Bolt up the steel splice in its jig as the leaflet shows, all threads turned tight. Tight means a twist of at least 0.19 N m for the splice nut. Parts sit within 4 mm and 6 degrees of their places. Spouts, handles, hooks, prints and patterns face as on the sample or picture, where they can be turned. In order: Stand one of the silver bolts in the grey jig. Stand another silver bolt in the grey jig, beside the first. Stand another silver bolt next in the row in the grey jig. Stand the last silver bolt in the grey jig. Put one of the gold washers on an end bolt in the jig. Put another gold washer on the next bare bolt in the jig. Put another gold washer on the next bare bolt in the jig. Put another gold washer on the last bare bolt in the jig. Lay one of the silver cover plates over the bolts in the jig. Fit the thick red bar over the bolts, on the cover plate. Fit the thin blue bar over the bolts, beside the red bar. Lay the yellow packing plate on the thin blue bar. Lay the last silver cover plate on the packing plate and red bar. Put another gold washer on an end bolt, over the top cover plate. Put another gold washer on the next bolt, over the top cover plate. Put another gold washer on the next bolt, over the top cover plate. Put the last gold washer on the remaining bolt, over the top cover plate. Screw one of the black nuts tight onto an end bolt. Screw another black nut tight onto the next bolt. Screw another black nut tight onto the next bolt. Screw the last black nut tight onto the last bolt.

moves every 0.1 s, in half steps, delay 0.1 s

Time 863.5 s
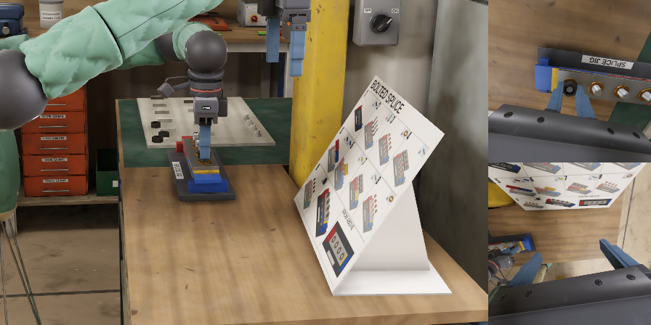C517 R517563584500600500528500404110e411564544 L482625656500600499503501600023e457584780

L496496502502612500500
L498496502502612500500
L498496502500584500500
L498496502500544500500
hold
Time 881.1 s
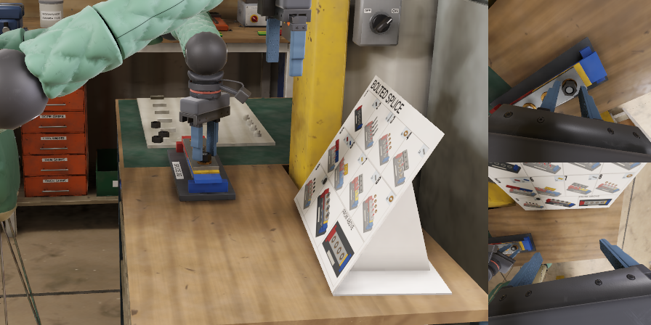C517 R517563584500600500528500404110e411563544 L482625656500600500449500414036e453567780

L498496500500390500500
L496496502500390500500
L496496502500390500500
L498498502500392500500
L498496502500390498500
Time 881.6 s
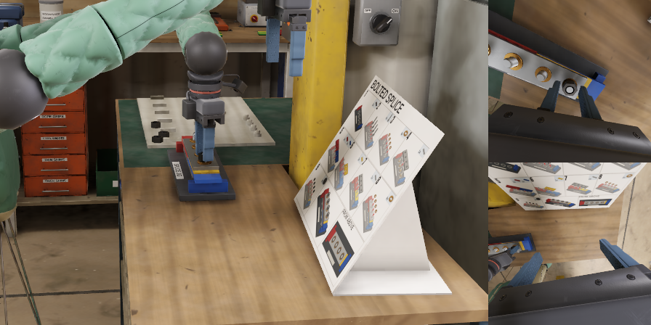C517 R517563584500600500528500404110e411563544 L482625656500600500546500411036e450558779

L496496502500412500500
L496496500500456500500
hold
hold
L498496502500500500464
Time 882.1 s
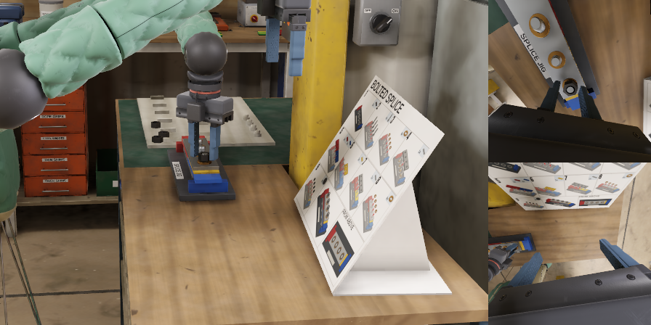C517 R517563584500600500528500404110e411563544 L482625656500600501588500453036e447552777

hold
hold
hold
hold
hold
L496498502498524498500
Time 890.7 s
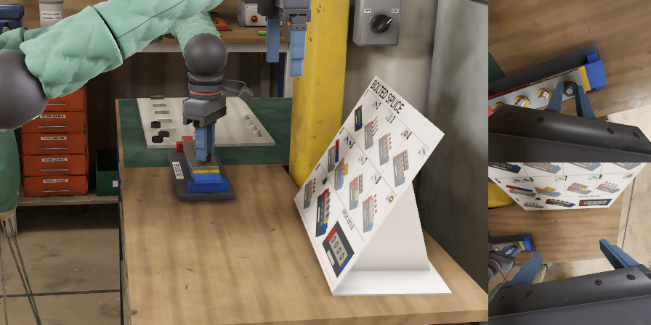C517 R517563584500600500528500404110e411564544 L482626656501600501451501413023e453567780

L496496502498610502500
L496496502500610502500
L496496502500612502500
L496496500500610502500
L496496502500610502500
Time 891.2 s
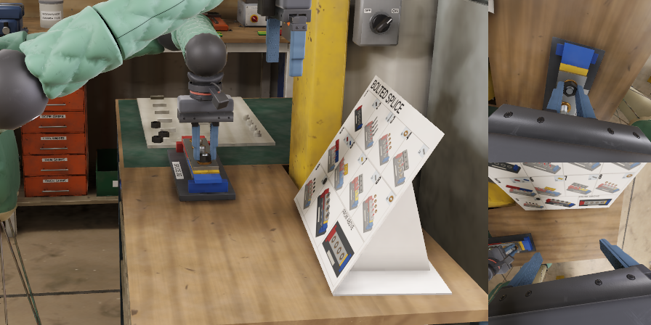C517 R517563584500600500528500404110e411564544 L482626656500600500400500493023e455575780

L496496502500608500500
L496496502500610500500
L496496502500610502500
L496496502500610502500
L496496502500610500500
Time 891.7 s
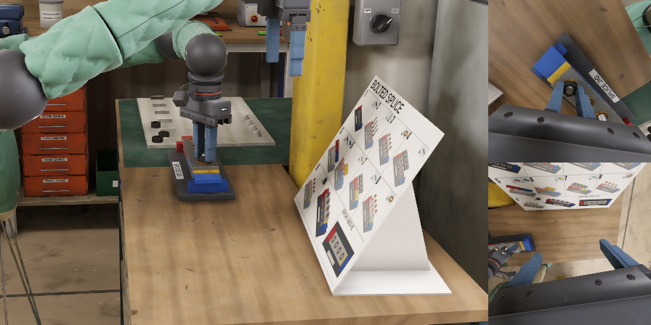C517 R517563584500600500528500404110e411563544 L482626656500600500439500580023e456582780

L496496502500608500500
L496496502502606500500
L496496502502608500500
L496496502500610500500
L496496502500608500500
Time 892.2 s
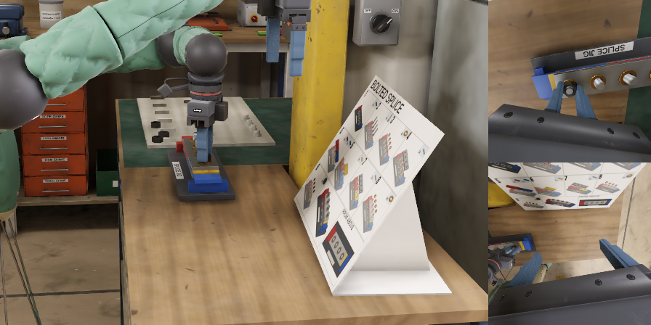C517 R517563584500600500528500404110e411563544 L482626656500600500532500595023e457586780

L496496502502602500500
L496496502502564500500
L496496500500528500500
hold
hold
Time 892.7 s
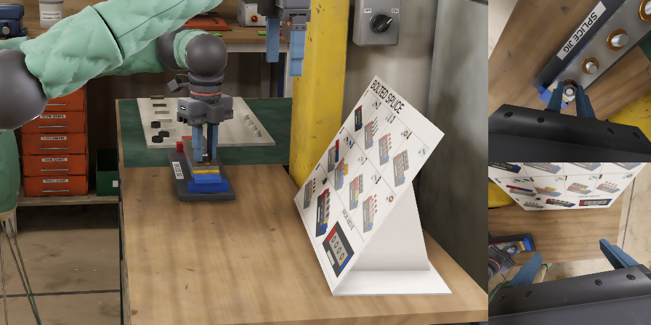C517 R517563585500600500528500404110e411563544 L482626656500600500578500562023e457588779

L496496502500504500514
hold
hold
hold
L498496502500494500500
L498496500500460500500
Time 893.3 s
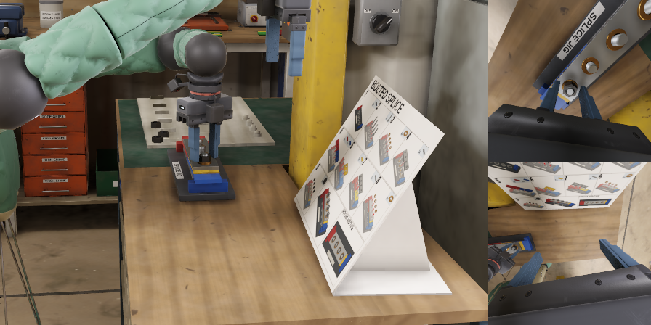C517 R517563584500600500528500404110e411564544 L482626656500600500579500561037e457588779

L498498500500422500500
L498498500500402500500
L498496502500400500500
L498496502500398500500
L496496502500398500500
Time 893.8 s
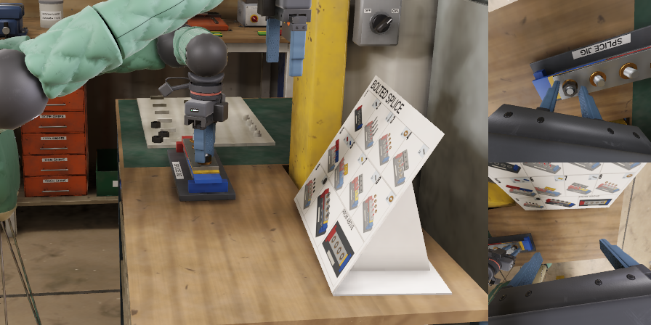C517 R517563584500600500528500404110e411563544 L482626656499600500526500597037e457586779

L496496502500398500500
L498496500500398498500
L498498500500396498500
L496498502500398500500
L498496502498400500500
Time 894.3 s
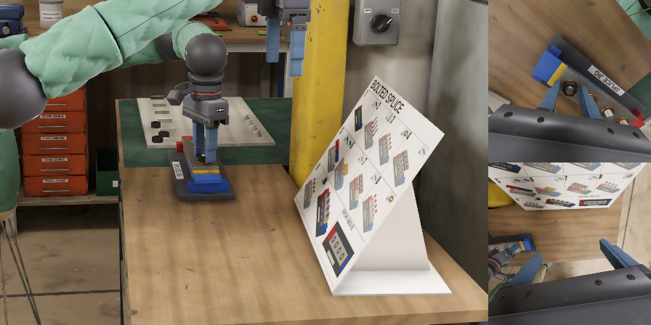C517 R517563584500600500528500404110e411563544 L482626656500600500437500578037e456581780

L498496502498400500500
L498496502500398500500
L496496500500398500500
L496496500500398500500
L498496502500398500500
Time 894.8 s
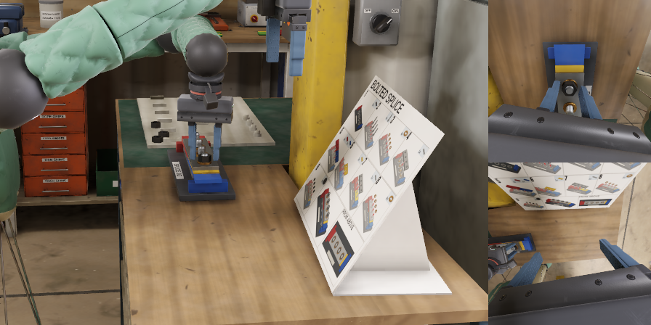C517 R517563585500600500528500404110e411563544 L482626656500600499400500497037e455576780

L498498502500398500500
L498492502500404498500
L496470506500436498500
L492448514500472500503
L483452546500482500500
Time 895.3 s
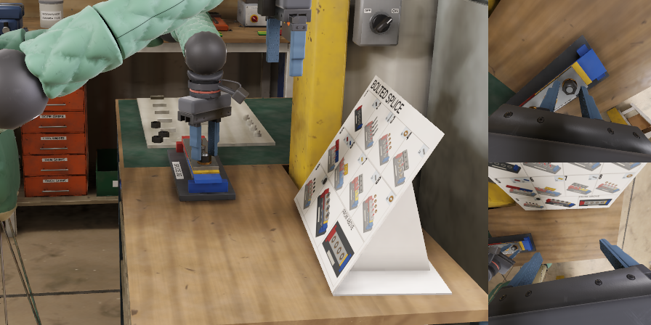C517 R517563584500600500528500404110e411563544 L482624657501600500434500425037e453569781

L471468581500474500500
L466486603500466500500
L464496609500462500500
L462504607500462502500
L462506603500462502500
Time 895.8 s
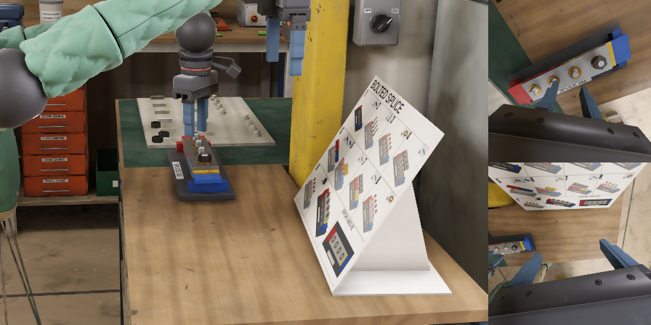C517 R517563585500600500528500404110e411563544 L476618677501600500456500410040e449563801

L464506605500462500500
L464504605502462500500
L462504609502462502500
L462504605500462502500
L464506605500462500500
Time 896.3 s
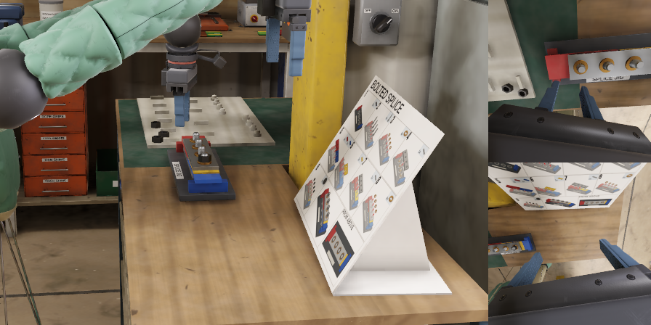C517 R517563584500600500528500404110e411564544 L466620704501600500489500401040e440561828

L464504607500462500500
L464504607500462502500
L462504609500462502500
L464506605502464500500e437502583
L464504603502462500500e433502581
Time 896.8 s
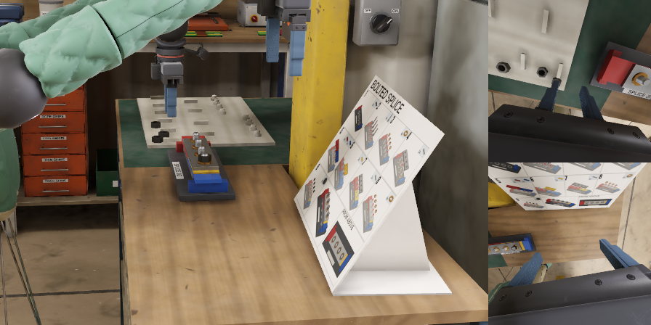C517 R517563585500600500528500404110e411564544 L457622732500600499524499403040e425561854

L464504605500462502500e427508581
L464504607500462502500
L466506603500464500500
L468510595500466500500
L475516570502474500500
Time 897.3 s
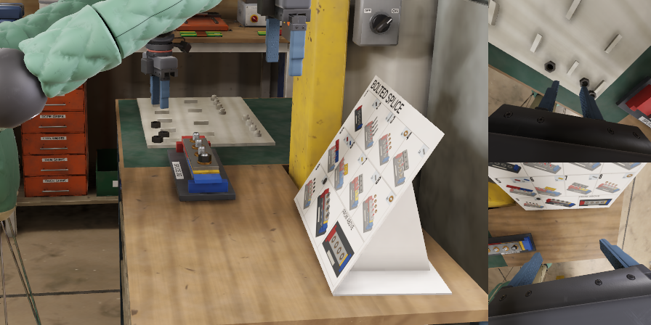C517 R517563585500600500528500404110e411564544 L448624759500600499555499417040e403563877

L485518540502486500500
L492512516
hold
hold
hold
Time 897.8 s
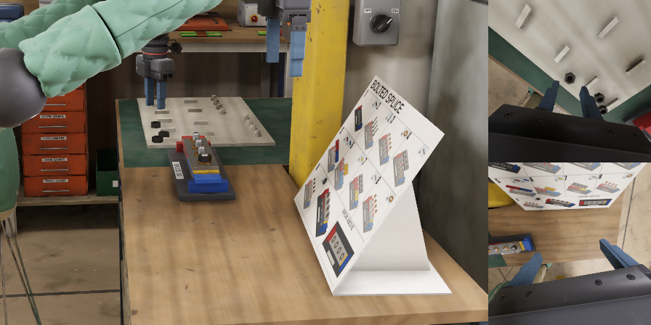C517 R517563584500600500528500404110e411564544 L445627769500600500565500424040e395566885

L496516502e510508496
L498536502e514516496
L498550500e516526500
L498548500e516528500
L498538502e514522498
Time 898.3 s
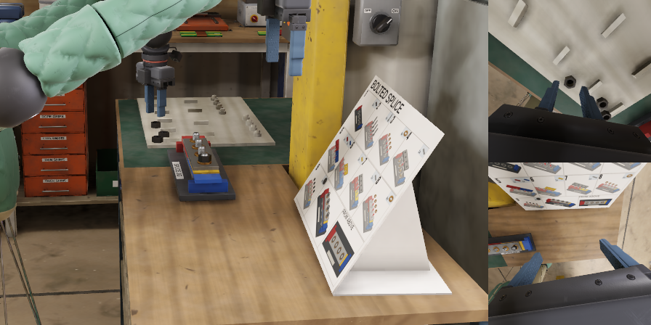C517 R517563585500600500528500404110e412564544 L445634769500600500565500424040e396568885

L498520502
L498510500
hold
hold
L498496502500500500460
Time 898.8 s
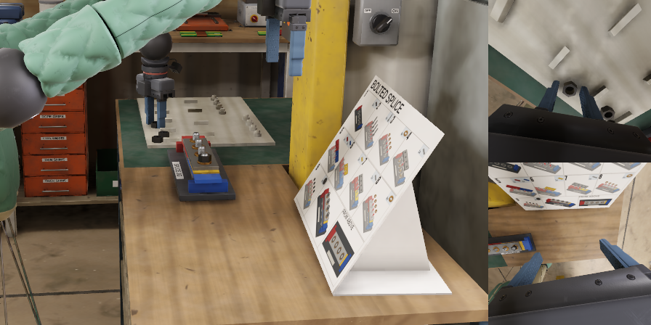C517 R517563584500600500528500404110e411564544 L445640769500600500565500424040e397571885

hold
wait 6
L498500500
hold
hold
L498472500
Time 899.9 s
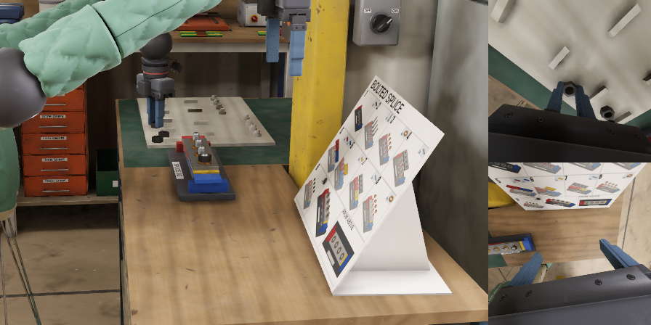C517 R517563585500600500528500404110e411564544 L445640769500600500565500424023e397571885

L500444494498498500500
L507432470498492500500
L517438442500488500500
L528456413502482500500e577454423
L534476399500478500500e584460410
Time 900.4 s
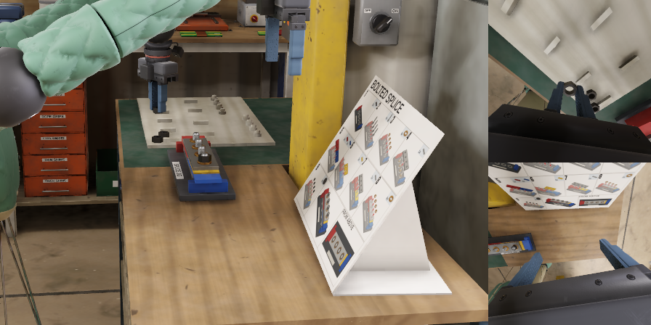C517 R517563584500600500528500404110e411564544 L448627761500600500570500429023e401565880

L536486397500478500500e582470409
L534486397498478498500e578476405
L532484397498478498500
L534484395498478498500
L534486397500478500500
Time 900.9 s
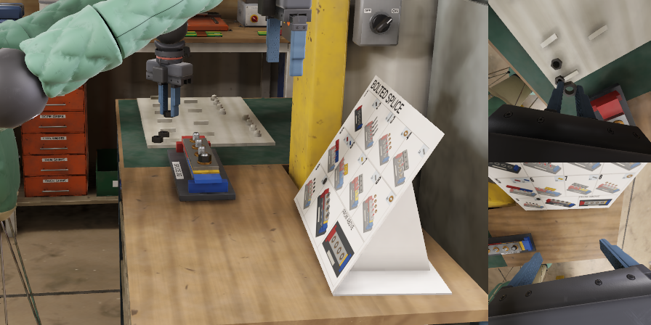C517 R517563585500600500528500404110e412564544 L458623733500600500583500444023e420555856

L534486395500478500500
L534484397500478498500
L534484397498478498500
L532484399498478498500
L532486399500478500500
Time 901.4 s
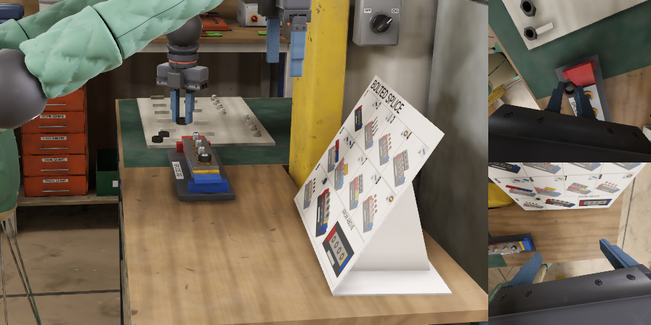C517 R517563584500600500528500404110e411564544 L468620705500600500593500463023e435549829

L534484395500476500500
L534486397498478498500
L534486399498478498500
L532490405500480498500
L521500434500486498500
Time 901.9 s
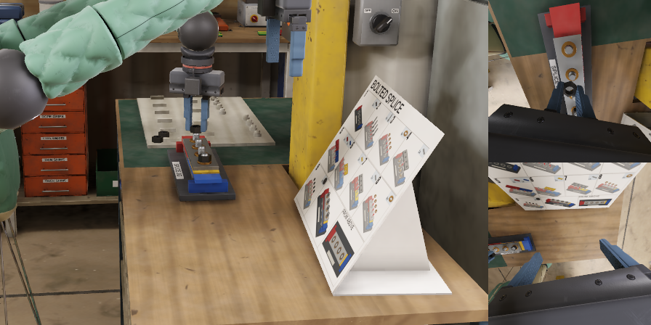C517 R517563584500600500528500404110e411564544 L477617677499600501598501483023e442546801

L511510460498490498500
L504508486
hold
hold
hold
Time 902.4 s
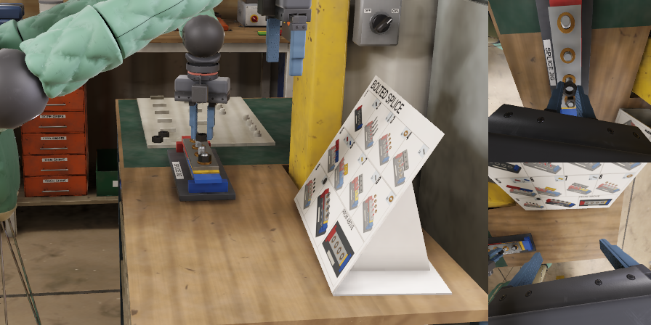C517 R517563585500600500528500404110e412563544 L480619670500600500599500489023e444547791

L498502500500498500500
L498504500502496500500
L498506500502496500500
L496506500500496500500
L496508502498494500500
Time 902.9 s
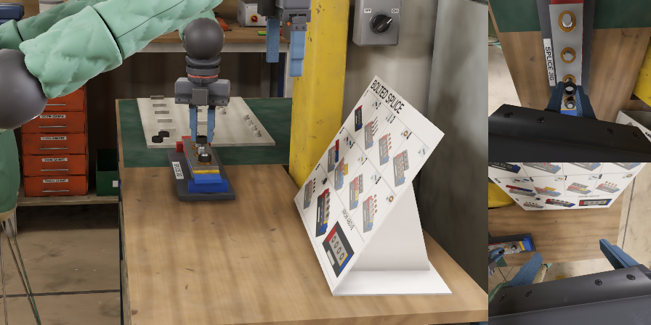C517 R517563584500600500528500404110e411564544 L480620669500600501600500491023e444547790

L498508502
L498512502500498500500
L496514500
L496510500
hold
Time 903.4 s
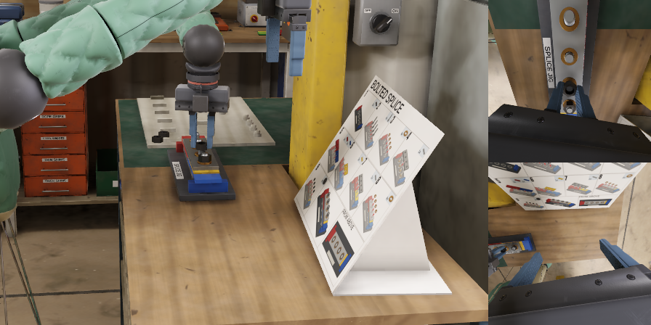C517 R517563585500600500528500404110e411564544 L480624670500600501600500494023e445548790

hold
L498502500500546500500
L498502500500592500500
L498502500500612500500
L498502500498614500500
L498502500498612500500
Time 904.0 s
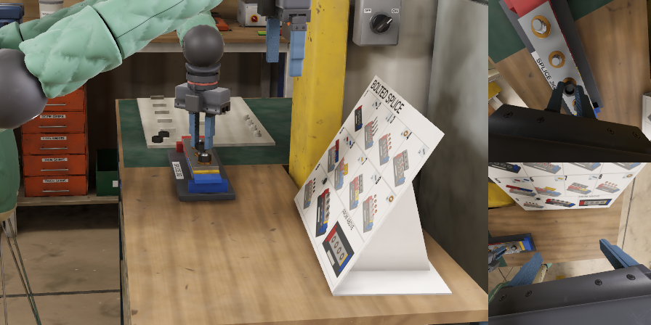C517 R517563584500600500528500404110e412564544 L480624670500600501583501445023e447554791

L498500500498612500500
L498500500500614500500
L496500500500616500500
L496500500498614500500
L496500500498614500500
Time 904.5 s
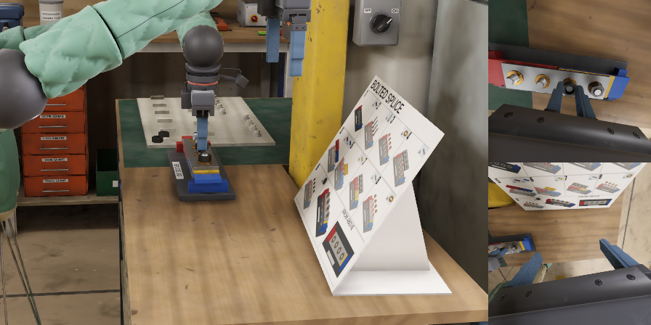C517 R517563584500600500528500404110e411564544 L480624669500600501497501400023e451565792

L498500500498614500500
L498500500500614500500
L496500500500616500500
L496500500498614500500
L498500502498614502500
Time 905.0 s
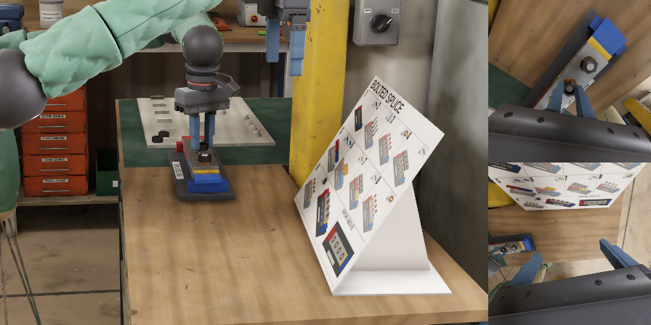C517 R517563584500600500528500404110e411564544 L480624669501600500413501450023e454574793

L498500502500614502500
L496500500500616500500
L496500500500614500500
L496500500500616500500
L498500502500614502500
